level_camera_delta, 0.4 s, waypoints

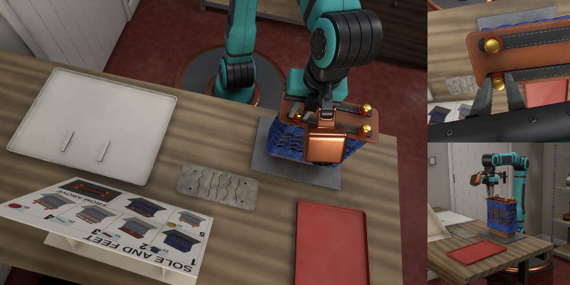R 222 556 326, 0 100 0, 99 0 -14, 21. Base. Camera 826, 4 91 40, 100 -5 0

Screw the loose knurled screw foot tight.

R499500500500618500479 B500500500
